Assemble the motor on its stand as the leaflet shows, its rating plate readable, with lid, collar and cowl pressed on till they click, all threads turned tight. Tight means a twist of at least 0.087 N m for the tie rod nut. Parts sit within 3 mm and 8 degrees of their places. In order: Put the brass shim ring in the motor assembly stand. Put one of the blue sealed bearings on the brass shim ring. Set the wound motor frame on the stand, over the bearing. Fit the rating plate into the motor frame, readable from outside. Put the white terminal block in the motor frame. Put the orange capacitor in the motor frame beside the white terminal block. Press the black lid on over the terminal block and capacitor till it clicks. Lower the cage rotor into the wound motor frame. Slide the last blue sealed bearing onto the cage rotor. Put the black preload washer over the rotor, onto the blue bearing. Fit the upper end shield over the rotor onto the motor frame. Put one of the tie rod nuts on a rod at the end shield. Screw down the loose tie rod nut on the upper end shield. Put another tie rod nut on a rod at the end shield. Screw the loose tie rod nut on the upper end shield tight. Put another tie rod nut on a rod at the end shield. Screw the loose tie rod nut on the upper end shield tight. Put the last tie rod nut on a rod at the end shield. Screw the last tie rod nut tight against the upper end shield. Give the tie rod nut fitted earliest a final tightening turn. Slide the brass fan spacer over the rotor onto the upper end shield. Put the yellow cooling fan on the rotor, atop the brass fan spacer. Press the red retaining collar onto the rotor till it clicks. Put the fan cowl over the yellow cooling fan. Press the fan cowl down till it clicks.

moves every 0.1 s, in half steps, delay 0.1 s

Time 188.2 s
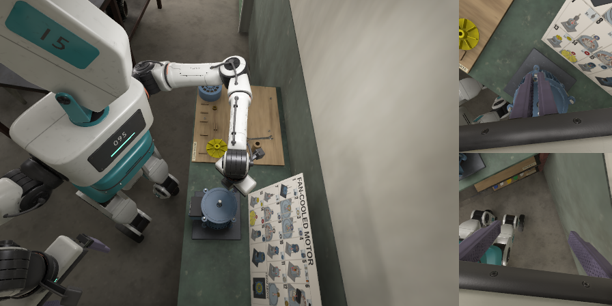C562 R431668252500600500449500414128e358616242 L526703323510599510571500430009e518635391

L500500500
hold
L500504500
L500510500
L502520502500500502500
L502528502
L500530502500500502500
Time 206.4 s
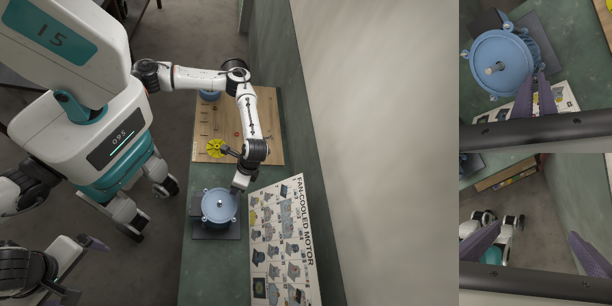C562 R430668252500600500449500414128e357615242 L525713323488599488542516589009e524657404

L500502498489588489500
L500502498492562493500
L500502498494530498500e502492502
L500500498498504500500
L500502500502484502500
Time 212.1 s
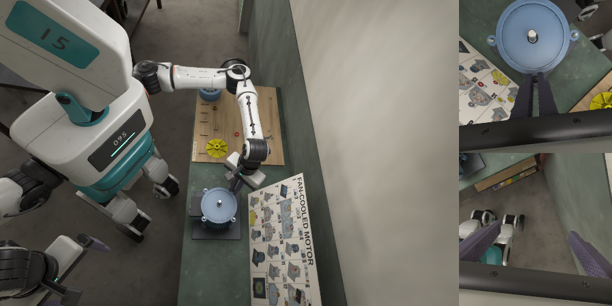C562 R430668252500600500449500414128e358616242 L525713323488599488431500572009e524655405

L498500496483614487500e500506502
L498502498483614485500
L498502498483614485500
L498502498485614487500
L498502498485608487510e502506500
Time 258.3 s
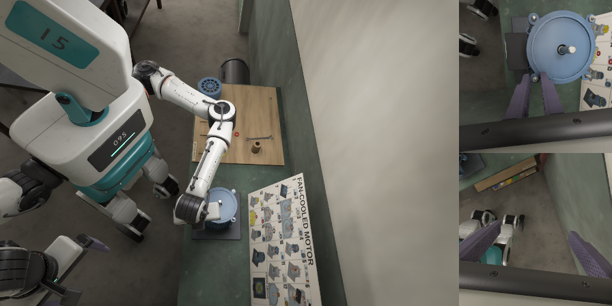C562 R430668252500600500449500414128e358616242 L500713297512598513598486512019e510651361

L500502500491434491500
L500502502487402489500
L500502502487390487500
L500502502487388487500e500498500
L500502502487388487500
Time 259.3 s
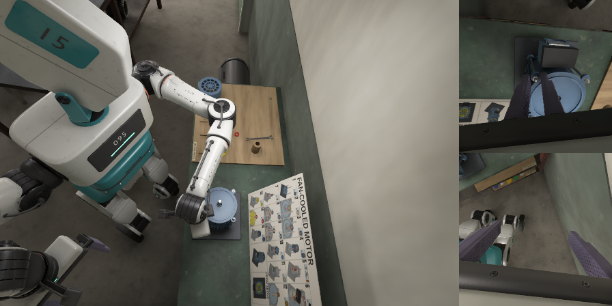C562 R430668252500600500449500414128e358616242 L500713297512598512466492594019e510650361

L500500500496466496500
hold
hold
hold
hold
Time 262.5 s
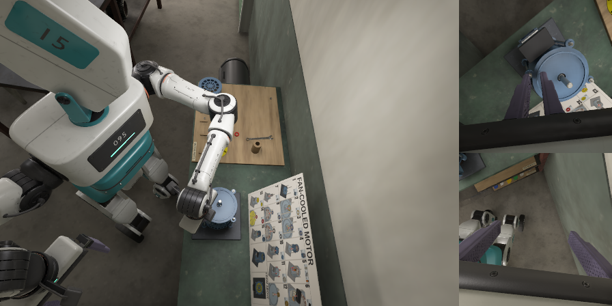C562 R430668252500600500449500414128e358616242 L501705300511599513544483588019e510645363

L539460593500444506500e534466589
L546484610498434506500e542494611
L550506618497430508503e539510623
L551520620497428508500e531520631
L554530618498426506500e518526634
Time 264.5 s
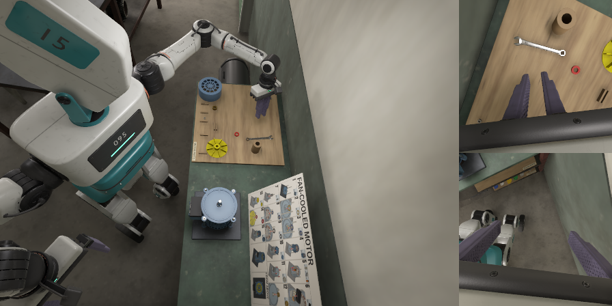C562 R431668252500600500449500414128e357616243 L561728425507598482419495442022e490660469

L563534621501428492500
L563534621501428492500
L560532619503430492500
L552528606503438492500
L544524587502448494500
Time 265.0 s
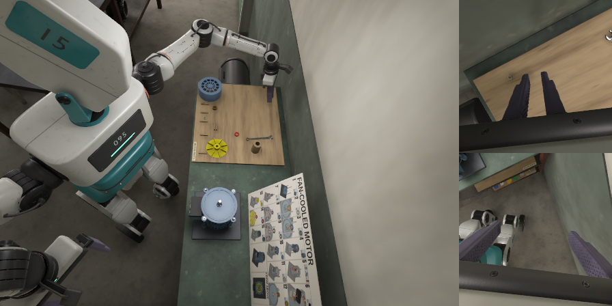C562 R431668252500600500449500414128e357616243 L578737459522597492474498403022e488660470

L532518560502466496500
L520510532502482498500
L509504511502492498500
hold
hold
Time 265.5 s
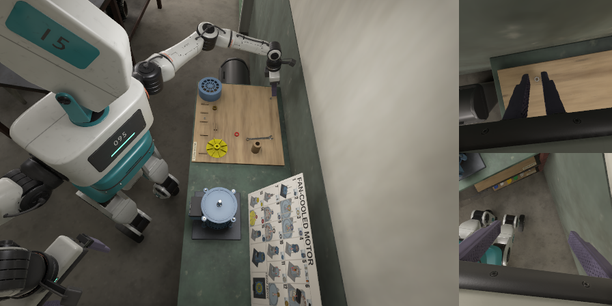C562 R431668252500600500449500414128e358616243 L584740471526597499497500400022e493661466

hold
L500510498
L500522498
L500536498
L498544500
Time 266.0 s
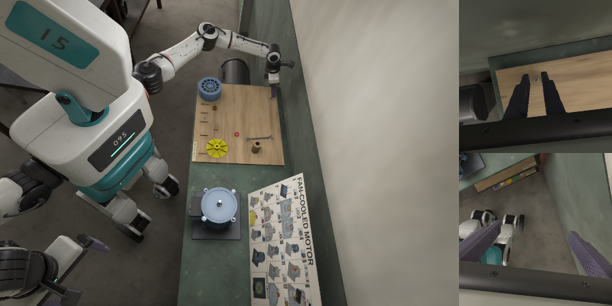C562 R430668252500600500449500414128e358616243 L584744471526597499497500400022e493661466

L500536500
L500522498
L500510500
hold
L500500500
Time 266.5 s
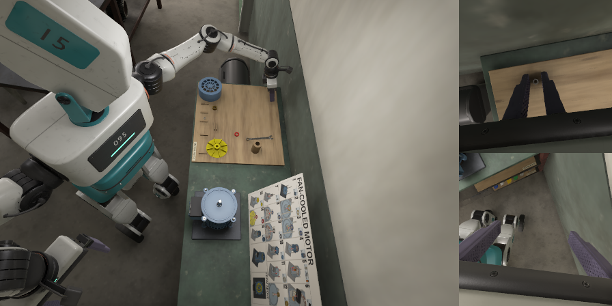C562 R431668252500600500449500414128e358616243 L583751471526597499497500400022e495662465

hold
L500500500500500500486
hold
hold
hold
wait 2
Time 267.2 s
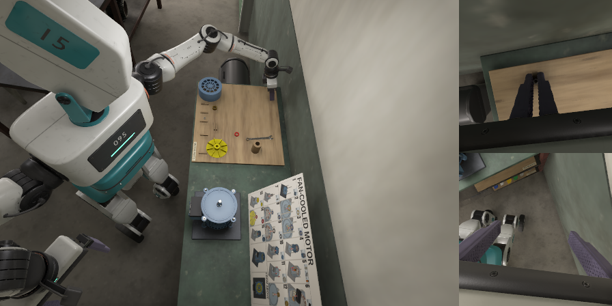C562 R431668252500600500449500414128e358616243 L583751470526597499497500400009e495662465

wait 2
L500488500
L498476496
L493462481
L489454465500498500500
L482456441500496500500
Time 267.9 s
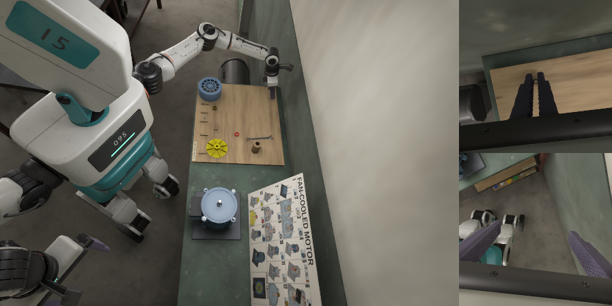C562 R431668252500600500449500414128e358616243 L582744468526597499497500400009e493661467

L474462420500496500500
L469470407500496500500
L467476401500494500500
L467478397
L468478395498496502500
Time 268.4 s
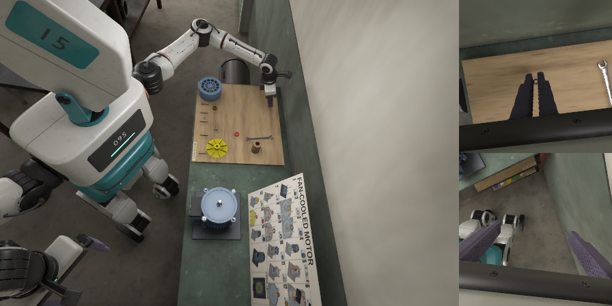C562 R430668252500600500449500414128e358616243 L575735444527596502502501400009e487660470

L468480395498494502500
L467480397
L467478399500496502500
L465478397500494502500
Re500500500 L466478395498494500500e541492467
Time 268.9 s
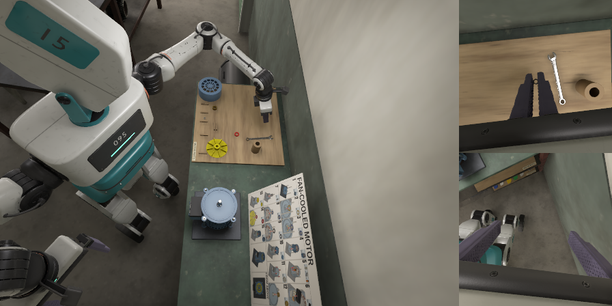C562 R430668252500600500449500414128e358616243 L565729415526597503507501400009e493660466

L467478397498496500500
L467476399500496500500
L465480399500494502500
L467478397
L467478397498496502500e549482429
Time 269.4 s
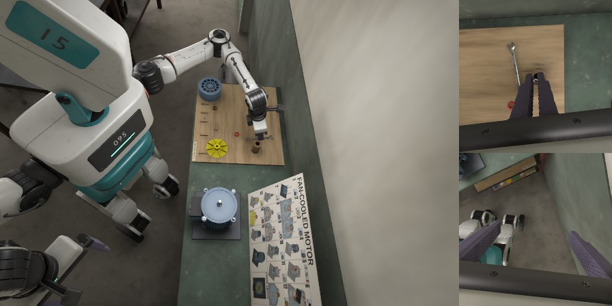C562 R431668252500600500449500414128e358616243 L556722387526597504512501401009e506658454

L467478397498494500500
L467478399500494500500
L467478399500496500500
L467478397500496500500
L465478397498496500500
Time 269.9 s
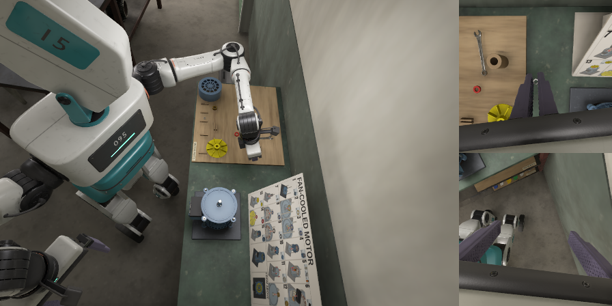C562 R431668252500600500449500414128e358616243 L547716358526596505516501401009e518654432

L465476397498496500500e519482403
L467478399500496502500e511478399
L467478397500496500500e503482398
L467478397498494500500e495486397
L467476397498494500500e487486397
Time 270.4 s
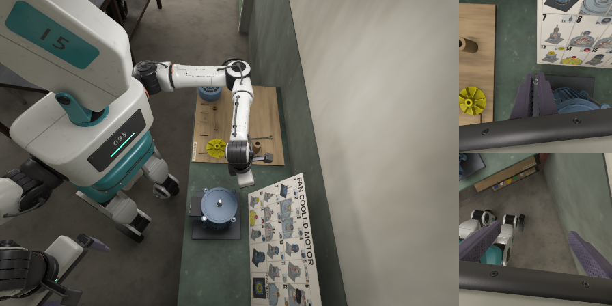C562 R431668252500600500449500414128e358616243 L537710329525597506521501402009e523649403

L467478399e479486396
L467480399498496500500e471486400
L470482410498496500500
L475484426498498498500
L486490451498498498500
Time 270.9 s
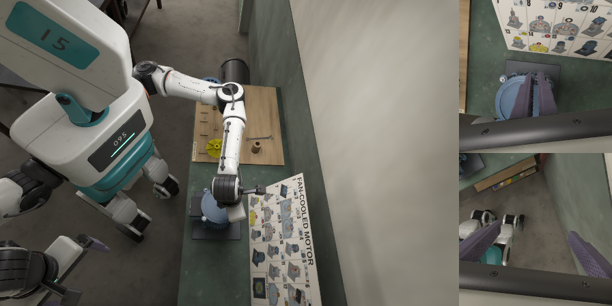C562 R430668252500600500449500414128e358616243 L528704303524597507525501403009e516646375

L492494473
L497498488
hold
hold
hold
hold
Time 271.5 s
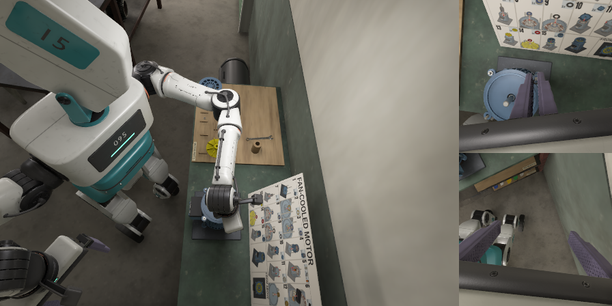C562 R431668252500600500449500414128e358616243 L527703297525597507526500403009e513645367

L500506502
L500514502500500502500
L502524500
L502530500500500502500
L500528502
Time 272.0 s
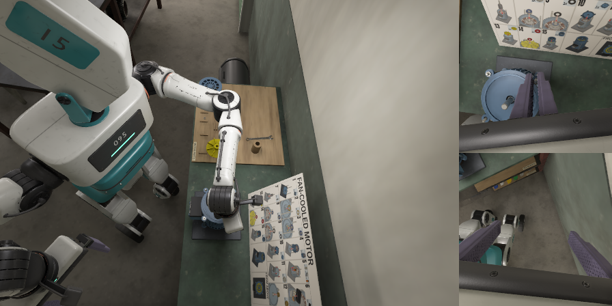C562 R431668252500600500449500414128e358616243 L527707297524597507526500403009e513647368

L500522502500500502500
L502516500
L502510500
hold
hold
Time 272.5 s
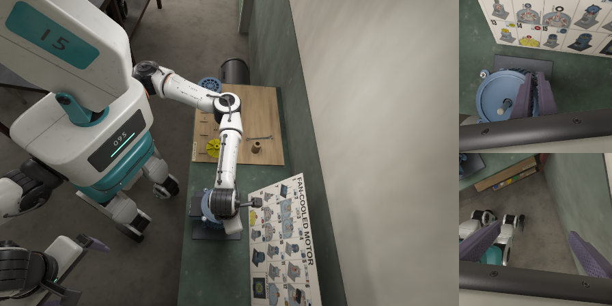C562 R430668252500600500449500414128e358616243 L527711297523597507526500403009e514650368

L500502500500500500510
hold
hold
L500502502
L500502502502500506500
L498502500503498520500
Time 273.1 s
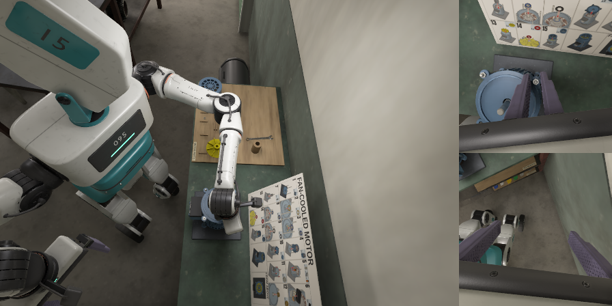C562 R430668252500600500449500414128e358616243 L527712297523597506526500403019e514650368

L496502500504498528500
L494500498506498531500
L494500498506498531500
L494500498504498530500
L498500500505490520500
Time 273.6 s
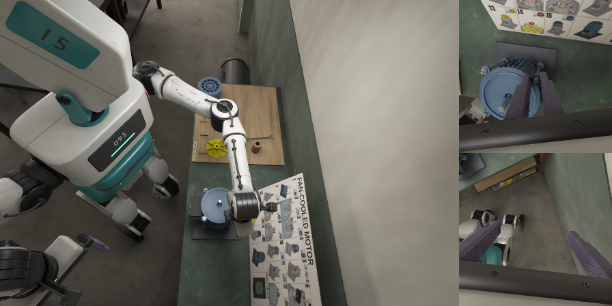C562 R430668252500600500449500414128e358616243 L526712297498599511527511404019e511653363

L500500500504476506500
L498500500506454496500e498496500
L500500500509430491500
L502500498511416489500
L500502500511412489500
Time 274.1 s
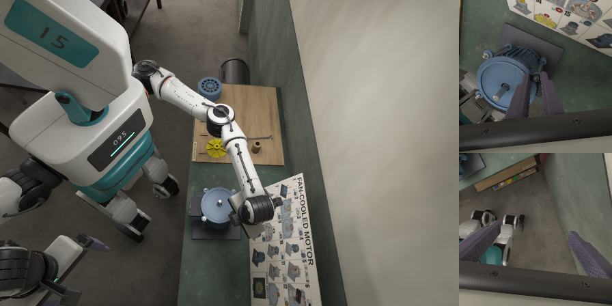C562 R431668252500600500449500414128e357615242 L525712297487598513550518415019e509653359

L500500500511420489488e500494506
L500500500509434491500
L500498498504456494500
L500500500502480498500
hold
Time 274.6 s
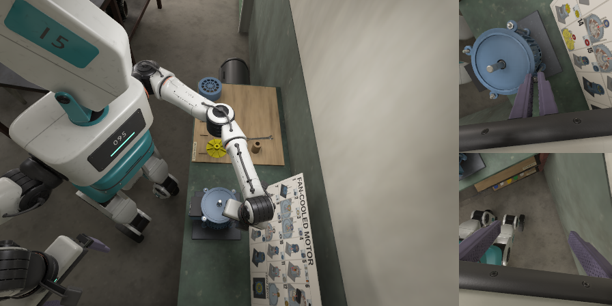C562 R431668252500600500449500414128e357616242 L526712297488598513595515474010e509653359

hold
hold
hold
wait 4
L500500502498520502500
L500500502494542506500
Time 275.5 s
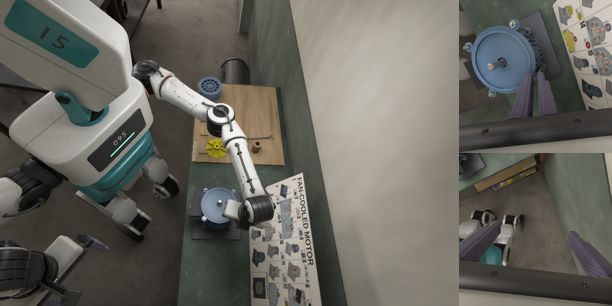C562 R431668252500600500449500414128e357616242 L526712297487598512596515477009e509653359

L498500502491570509500
L498500502489594513500
L498500502489604513500e498500500
L498500502487606513500
L498500502487606515500
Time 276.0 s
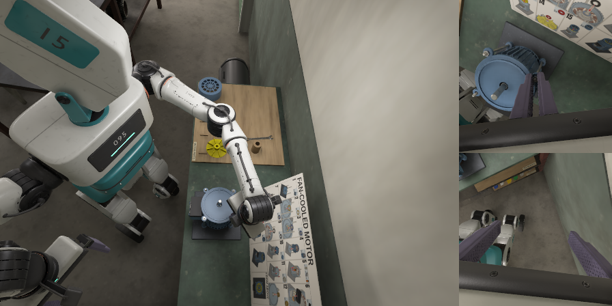C562 R431668252500600500449500414128e357616242 L526712297488599512547516413009e509653360

L498500502489606515500
L498500502489606513500e496494494
L498500502487606513500
L498500502487606515500
L498500502489608515500
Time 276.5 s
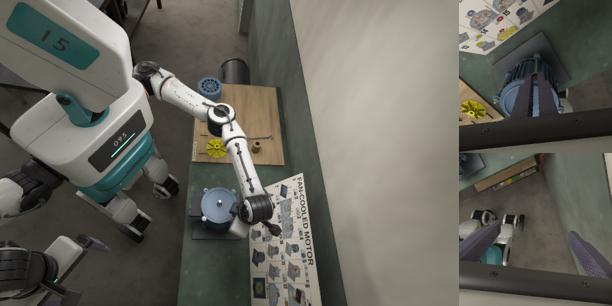C562 R431668252500600500449500414128e358616243 L526712297488599512449504414009e509653360

L498500502489608513500
L498500502487606513500e502498500
L498500502487606515500
L500500502487606515500
L500502502487606515500
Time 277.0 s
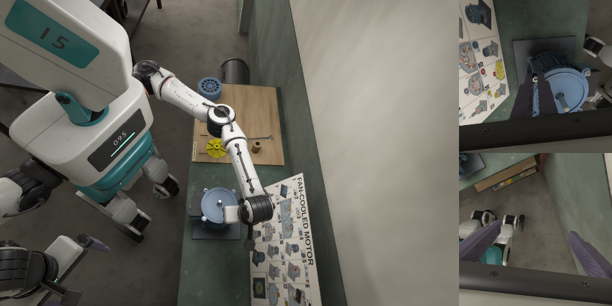C562 R431668252500600500449500414128e357615242 L526712297488599512401488500009e509654359

L500502502487606513500
L498502502487606513500e502496502
L498502502489606515500
L498502502489606515500
L498502502487606513500
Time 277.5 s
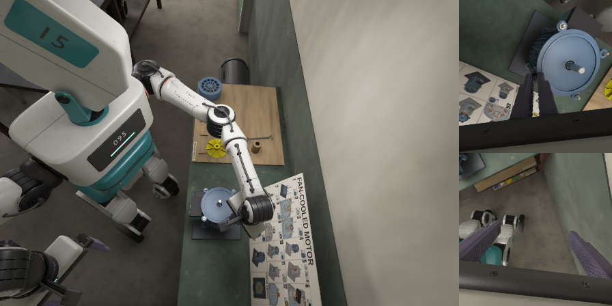C562 R431668252500600500449500414128e357615242 L526712297488598513451483585009e509654359

L498502502487606513500
L498502502487606515500
L498502502487606515500e500498498
L498502502489602513510
L500502502491584511500
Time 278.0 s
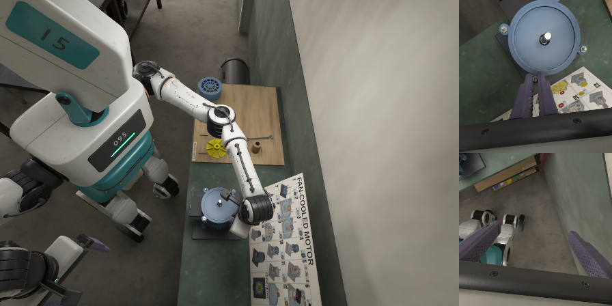C562 R431668252500600500449500414128e358616243 L526712297488599512548495587009e509655360

L498502502493560510500
L498502502496530504500
L498500502500504500500
L500500502502486500500
L500500502504468498500
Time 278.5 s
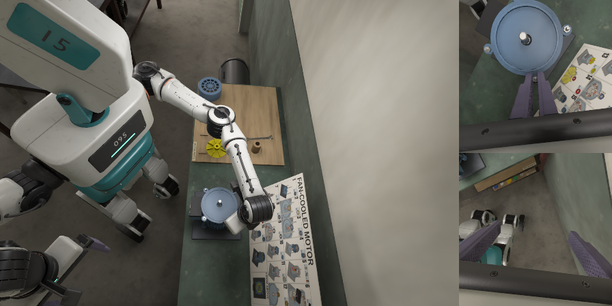C562 R431668252500600500449500414128e358616243 L525712297488599512575501566010e509655359

L500500502509436493500
L500500500513408489500e498494498
L498500498513398487500
L500500498513396485500
L500502500513396487500
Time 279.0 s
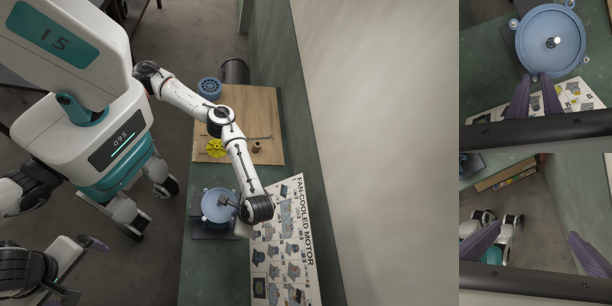C562 R430668252500600500449500414128e358616243 L525712297487598512511489599019e509655359

L500500500513396487500e500496500
L500500500513396487500
L500498500513396487500
L500500502513396487500
L500500502513396487500e502494498
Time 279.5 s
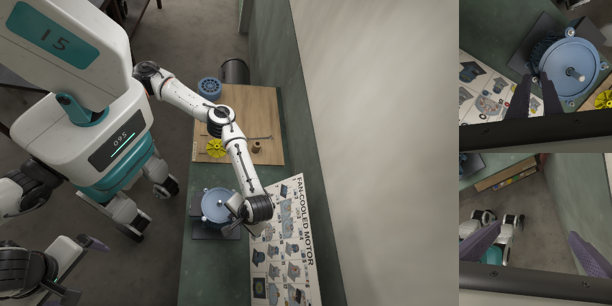C562 R430668252500600500449500414128e358616243 L525712297488599512422483560019e509655360

L500500500513396487500
L500500500513396487500
L498502500513396489500
L500500500513396489500e500496500
L500500500515396487500
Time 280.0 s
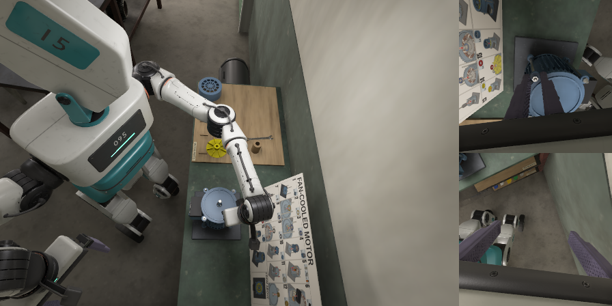C562 R431668252500600500449500414128e358616243 L525712297487598512407492464019e509655360

L500500500515394487500
L500502500513394487500
L502500500513396487500e500494504
L500498500513396487500
L500498500513396487500
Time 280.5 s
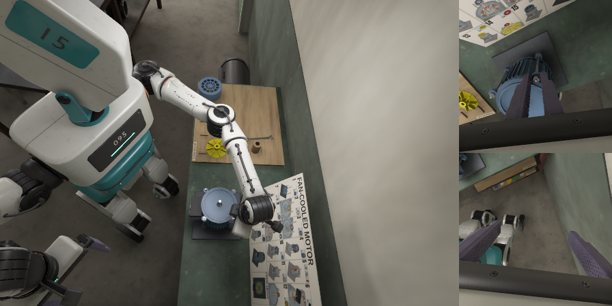C562 R431668252500600500449500414128e358616242 L526713297488598513481510402019e509654359

L498500500513396487500
L500500500513396487500
L500500500513396487500e500492500
L500502500513400487488
L500500500511418489500
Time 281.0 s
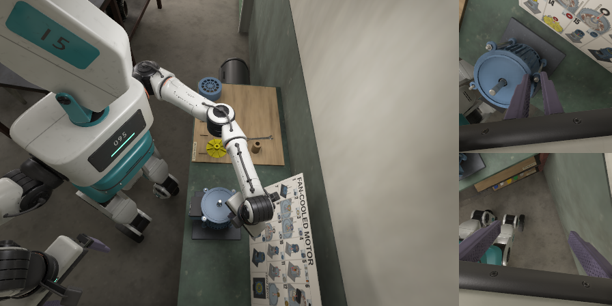C562 R431668252500600500449500414128e358616243 L525712297488598513572518433019e509653359

L500500500507440492500
L500500500502468496500
L498498502502490500500
hold
hold
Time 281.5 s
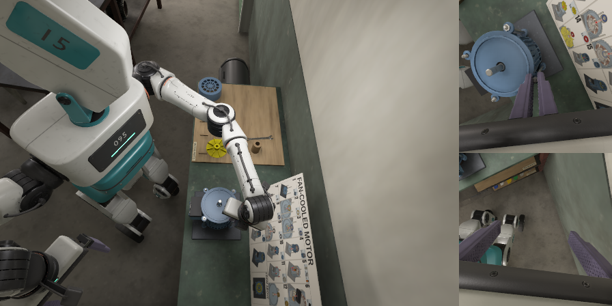C562 R431668252500600500449500414128e358616243 L526712297488598512593516466009e509653360

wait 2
L498498500498520504500
L498498502494544506500
L498500502491574509500
L498500502489600513500
L498500502487612515500e500500498
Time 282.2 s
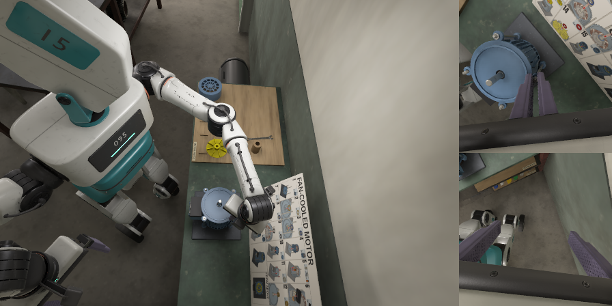C562 R431668252500600500449500414128e358616243 L526712297488599512576517438009e509653360

L498500502487614517500
L498500502487616515500
L498500502487616515500
L498500502487614515500e500496502
L498500502487614515500
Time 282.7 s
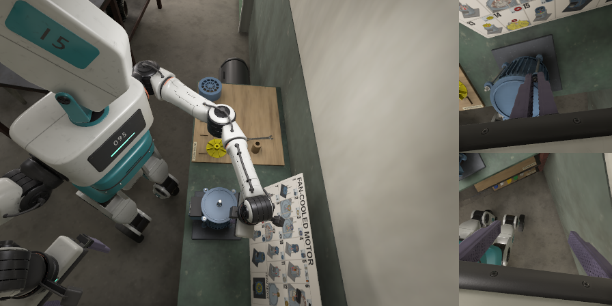C562 R431668252500600500449500414128e358616242 L526713297488599512478509403009e509654360

L498500502487614515500
L498500504487614515500
L498500504487616515500
L498500504487616515500e500498500
L498500504487614515500
